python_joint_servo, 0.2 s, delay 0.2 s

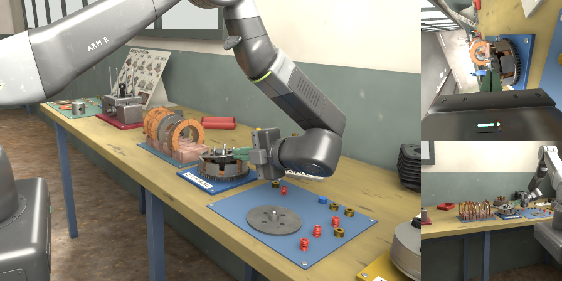R joints 5 72 57 64 96 -43, 600 122 73, -28 92 -27, 6 -26 -96, 1. Torso joints 472. Base. Camera 215 -562 360, 39 87 -31, 91 -41 2
arm.servo_j([0.090, 1.262, 0.993, 1.115, 1.678, -0.746])
arm.gripper.move(0.001)
torso.move(0.472)
base.move(0.000, 0.000, 0.000)

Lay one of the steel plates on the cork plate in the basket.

arm.servo_j([0.090, 1.274, 0.989, 1.113, 1.669, -0.763])
arm.gripper.move(0.016)
